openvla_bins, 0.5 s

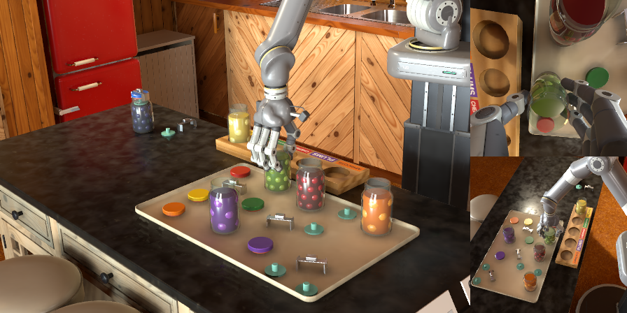R 114 5 1871, 5 93 38, -69 30 -66, 67, tips 0 -47 175, 30 30 177, 0 43 178, -30 33 177. Base. Camera 816, -5 -92 -38

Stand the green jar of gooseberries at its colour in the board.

122 82 135 128 128 128 87 128 128 128 128 128 128 128 128 128 128 128 128 128 128 128
